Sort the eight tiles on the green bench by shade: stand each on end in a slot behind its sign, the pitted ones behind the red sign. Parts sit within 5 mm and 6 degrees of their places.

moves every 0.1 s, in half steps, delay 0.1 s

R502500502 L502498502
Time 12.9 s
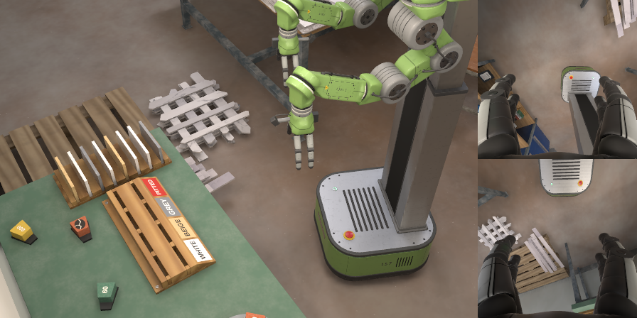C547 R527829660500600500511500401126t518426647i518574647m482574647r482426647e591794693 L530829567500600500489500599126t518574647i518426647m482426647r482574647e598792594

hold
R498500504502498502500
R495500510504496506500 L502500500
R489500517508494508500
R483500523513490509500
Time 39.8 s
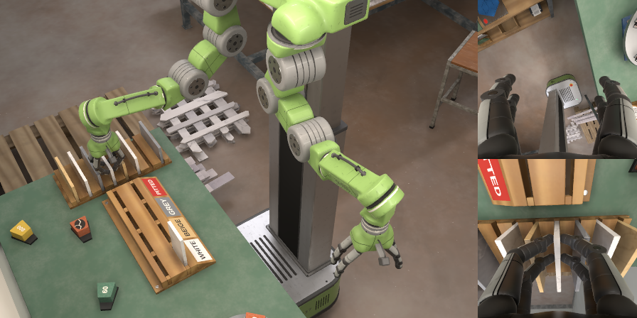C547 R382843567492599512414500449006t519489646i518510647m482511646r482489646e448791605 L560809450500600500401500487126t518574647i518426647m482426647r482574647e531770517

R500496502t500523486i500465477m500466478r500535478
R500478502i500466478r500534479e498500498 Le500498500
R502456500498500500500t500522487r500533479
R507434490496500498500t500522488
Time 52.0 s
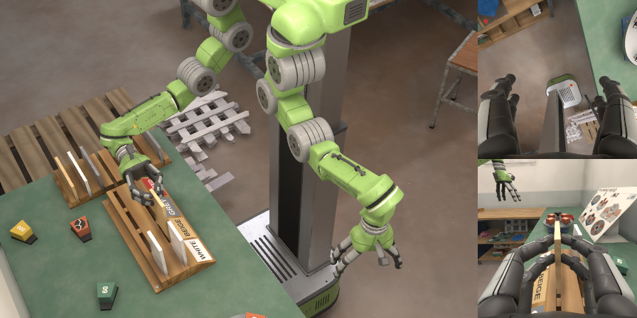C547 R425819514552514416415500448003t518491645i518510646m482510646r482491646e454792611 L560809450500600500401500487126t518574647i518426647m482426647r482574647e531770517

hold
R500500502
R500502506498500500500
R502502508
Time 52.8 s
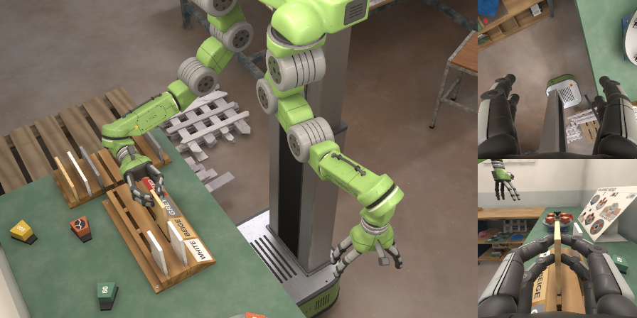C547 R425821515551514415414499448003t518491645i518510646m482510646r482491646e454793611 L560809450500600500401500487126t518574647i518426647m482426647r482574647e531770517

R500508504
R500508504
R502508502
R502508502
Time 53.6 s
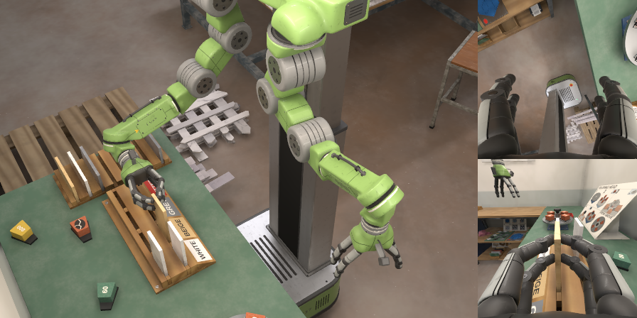C547 R425825515551513415414499448003t518491645i518510646m482510646r482491646e453794610 L560809450500600500401500487126t518574647i518426647m482426647r482574647e531770517

R500506502
R502508504
R502508504
R502508504
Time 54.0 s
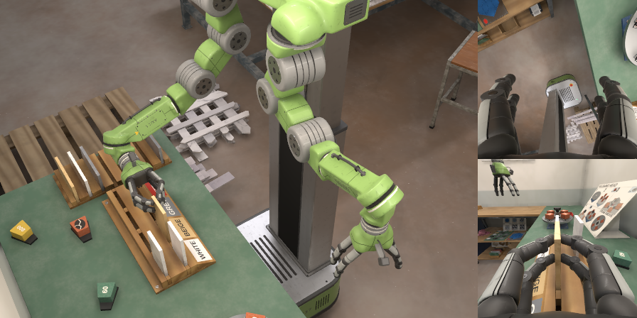C547 R425828515551513415414499448003t518491645i518510646m482510646r482491646e453795610 L560809450500600500401500487126t518574647i518426647m482426647r482574647e531770517

R500508502
R500508502
R500508502
R502508504
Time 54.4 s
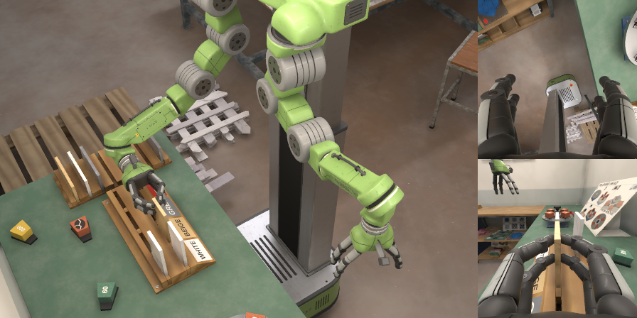C547 R425830515551513415414499448003t518491645i518510646m482510646r482491646e452795610 L560809450500600500401500487126t518574647i518426647m482426647r482574647e531770517

hold
R500498502
R500498504
hold
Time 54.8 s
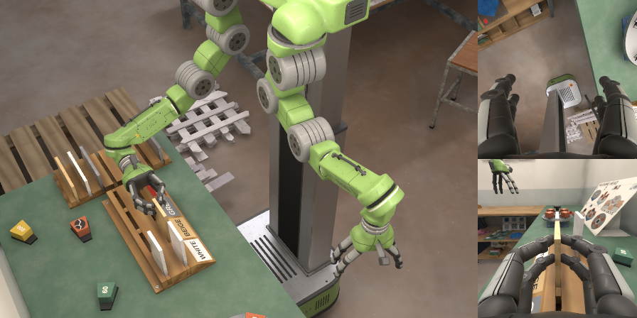C547 R425830515551513415414499448003t519491645i518510646m482510646r482491646e452795610 L560809450500600500401500487126t518574647i518426647m482426647r482574647e531770517

hold
hold
hold
R502496504t500520489i500472484m500470482r500529483
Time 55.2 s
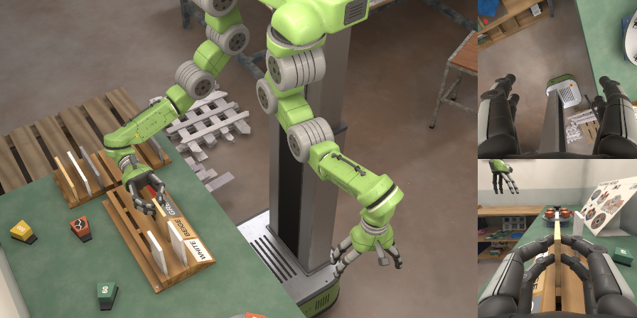C547 R425830515551513415414499448003t519491645i518510646m482510646r482491646e452795610 L560809450500600500401500487126t518574647i518426647m482426647r482574647e531770517

Rt500509496i500487495m500486494r500513494
Rt500499500i500500501m500500501r500500501
R498494504t500499500i500501500m500501500r500499500
R493492516t500499500i500501500m500501500r500499500
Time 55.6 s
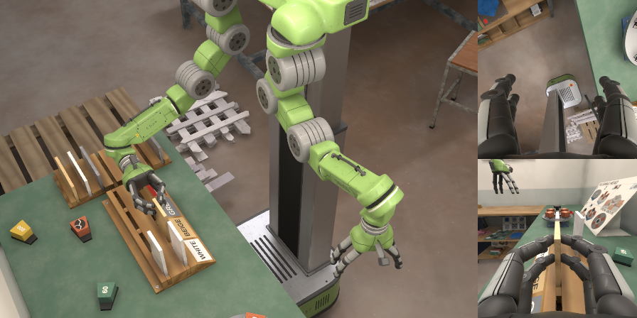C547 R425830515551513415414499448006t519489646i518511647m482511647r482489647e452795610 L560809450500600501401500487126t518574647i518426647m482426647r482574647e531770517

R482490533502500502500t500499499i500502499m500501499r500499499
R461492550510500507500t500496499i500504499m500504499r500496499
R439492561523500515500t500488500i500511499m500511499r500488499
R419494564541500524500t500489501i500510500m500511500r500488500
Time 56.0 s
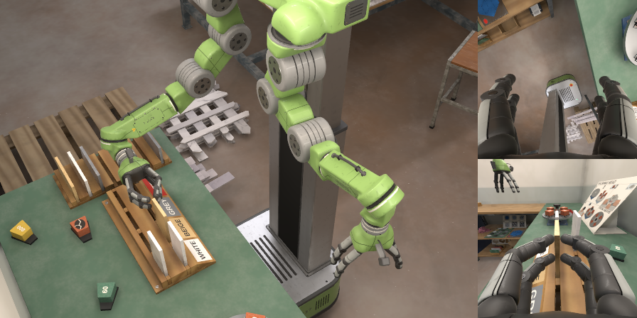C547 R419828523550520416414498448012t519487645i518514646m482514646r482487646e451793612 L560809450500600500401500487126t518574647i518426647m482426647r482574647e531770517

R403494559556500531500
R398496547560500535500i500503501
R398498539562500537500
R397498531564500539500
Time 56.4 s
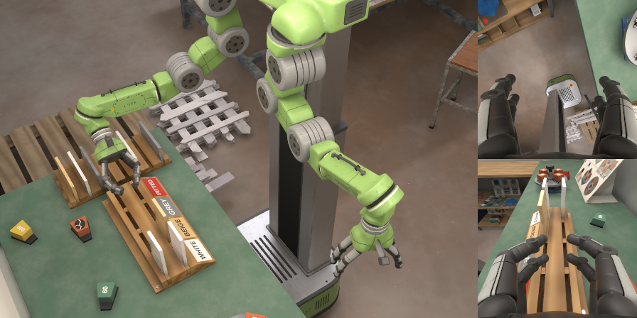C547 R398829535541561432415499448030t519477646i518523646m482523646r482476646e441785608 L560809450500600500401500487126t518574647i518426647m482426647r482574647e531770517

R395498527564500539500
R397498525562500539500
R401498527562502539500
R407498527560502539500
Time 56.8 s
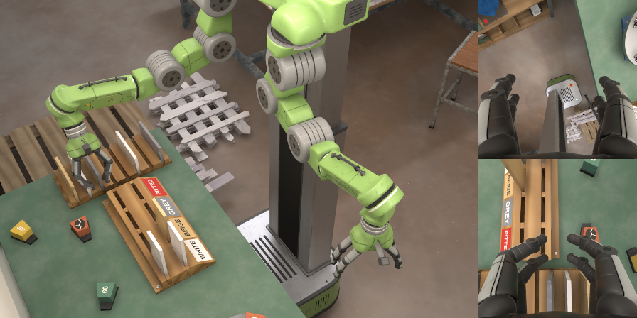C547 R375830542520593469415500448031t519477646i518523647m482523646r482476646e428776598 L560809450500600500401500487126t518574647i518426647m482426647r482574647e531770517

R419502526554500535500
R439506525544500528500
R459508522531500522500
R475506517521500515500
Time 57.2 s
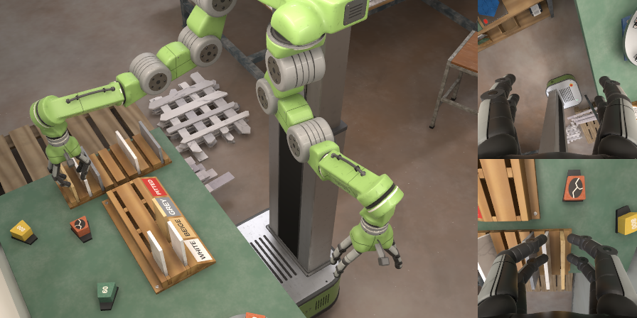C547 R358831548499600504415501448031t519477646i518523647m482523646r482476646e422772589 L560809450500600500401500487126t518574647i518426647m482426647r482574647e531770517

R487506513513500509500
R494504506
R500506504
hold
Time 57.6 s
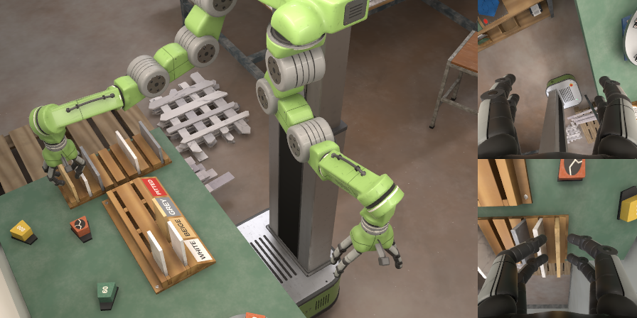C547 R355833550493599512414500448031t519477646i518523647m482523646r482476646e422772588 L560809450500600500401500487126t518574647i518426647m482426647r482574647e531770517

hold
hold
R500508504t500504500i500495500m500496500r500504500
R500518504
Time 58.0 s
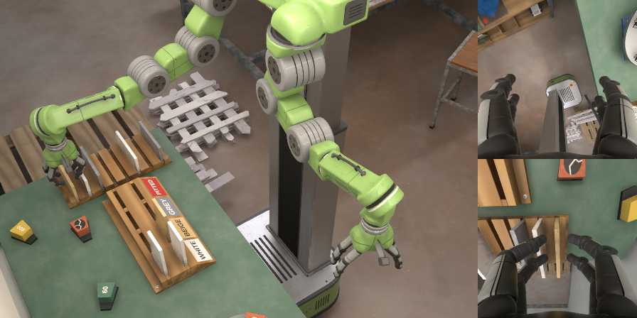C547 R355833550493599512414500448030t519477646i518523647m482523646r482476646e422773588 L560809450500600500401500487126t518574647i518426647m482426647r482574647e531770517

R500524504500500502500t500504500i500495500m500496500r500504500
R498526504t500504500i500495500m500496500r500504500
R498526506t500504500i500495500m500496500r500504500
R498524506t500504500i500495500m500496500r500504500
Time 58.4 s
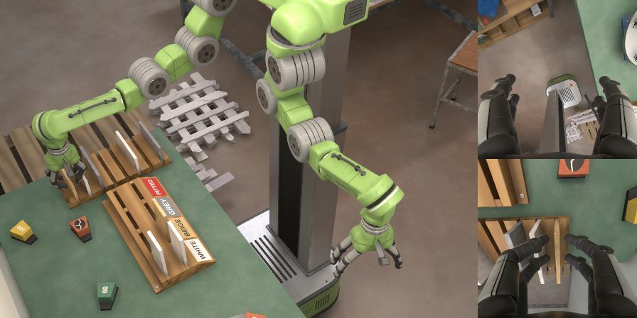C547 R355839550492599512414500448019t519482646i518517647m482519646r482481646e422775588 L560809450500600500401500487126t518574647i518426647m482426647r482574647e531770517

R500520504t500504500i500495500m500496500r500504500
R500514504t500504500i500495500m500496500r500504500
R500508504t500504500i500495500m500496500r500504500
R500506504t500504500i500495500m500496500r500504500
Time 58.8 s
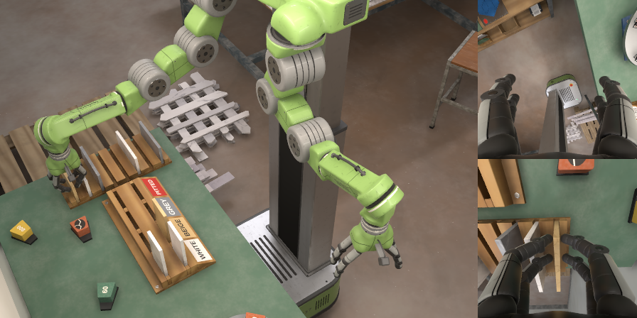C547 R354843551492599512414500448009t519487646i518512647m482514646r482486646e422776588 L560809450500600500401500487126t518574647i518426647m482426647r482574647e531770517

Rt500499500i500499500m500496500r500504500
Rt500499500m500496500r500505500
Rt500501500i500497499m500501500r500501500
Rt500511496i500484493m500487494r500514494
Rt500520490i500471484m500474485r500526485
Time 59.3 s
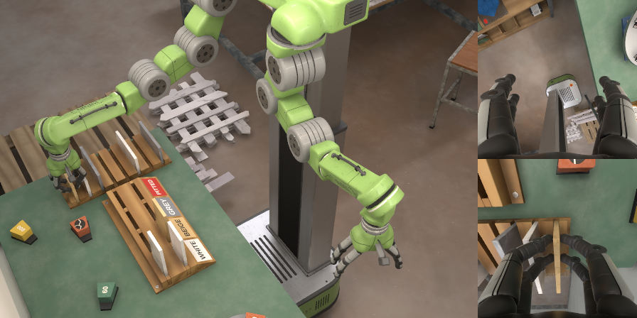C547 R354844551492599512414499448007t519487647i518511647m482511647r482488647e422776588 L560809450500600500401500487126t518574647i518426647m482426647r482574647e531770517

Rt500526485i500463476m500465478r500535477
R502494502t500525486m500467479r500534478
R502478502r500533479
R500456500m500468480
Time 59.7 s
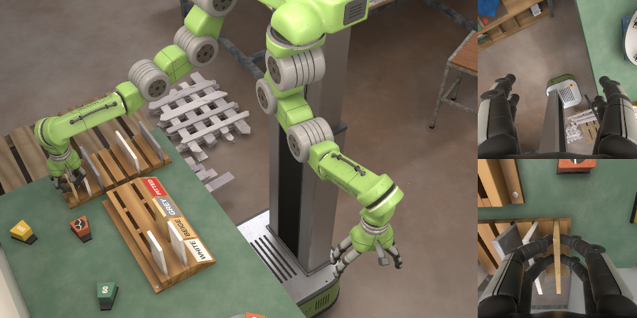C547 R355843551493599512414500448003t519490646i518509646m482509645r482490646e422776588 L560809450500600500401500487126t518574647i518426647m482426647r482574647e531770517

R501432488494498496500
R507418472484496491500e486470497
R517410447469496482500
R532410428455494472500
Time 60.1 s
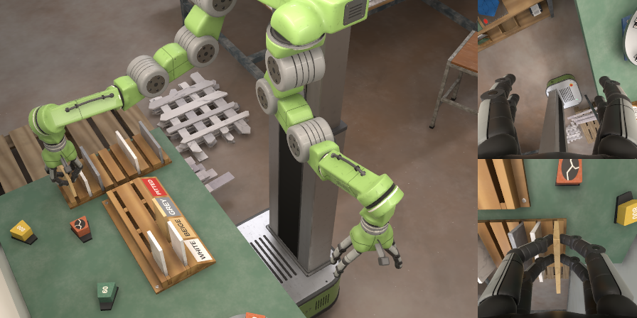C547 R356829546497600502415499447003t519490646i518509646m482509645r482490646e421770588 L560809450500600500401500487126t518574647i518426647m482426647r482574647e531770517

R552410427444496465500
R573418436442498461500
R593432447440500459500
R610450456440502455500
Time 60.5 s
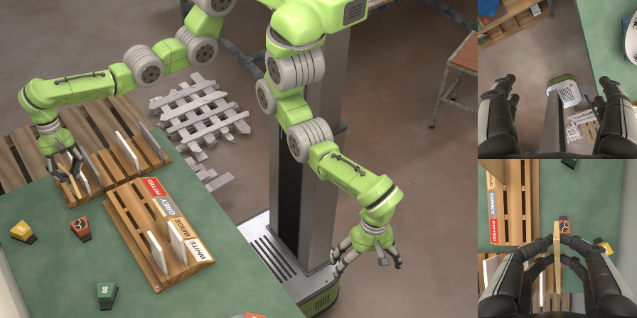C547 R369811529522590463416497445003t519490646i518509646m482509645r482490646e423765594 L560809450500600501401500487126t518574647i518426647m482426647r482574647e531770517

R622476462440502455500
R624500461440502457500
R618528454440502457500
R603546447442500461500
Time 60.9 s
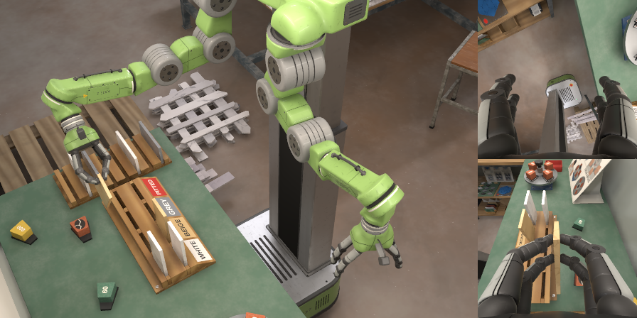C547 R396807519544555429415500448003t518490646i518509646m482509645r482490646e437777603 L560809450500600500401500487126t518574647i518426647m482426647r482574647e531770517

R578554450450500469500
R552550459463502478500
R531534472475502485500
R519518487484500491500
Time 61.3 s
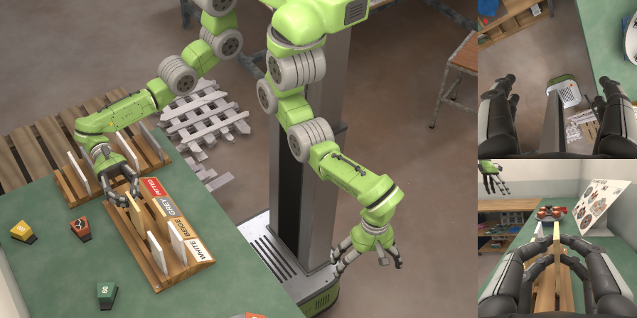C547 R411817508551520417415500448003t518490646i518509646m482509645r482490646e441787602 L560809450500600501401500487126t518574647i518426647m482426647r482574647e531770517

R510508497
R504504502
hold
hold
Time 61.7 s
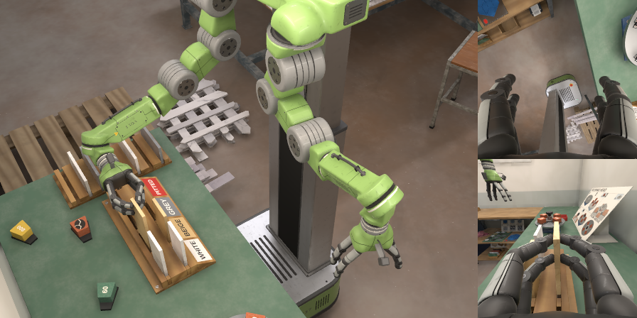C547 R413819506552515416415500448003t518490646i518509646m482509645r482490646e441788602 L560809450500600500401500487126t518574647i518426647m482426647r482574647e531770517

hold
R500500504498502498500
R500502506496502498500
R500504506494502498500
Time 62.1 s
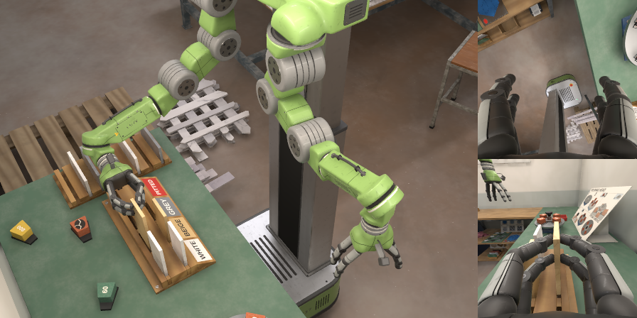C547 R413819506551513415414500448003t518490646i518509646m482509645r482490646e441788602 L560809450500600501401500487126t518574647i518426647m482426647r482574647e531770517

R500504506
R500506504
R500506504
R500508504
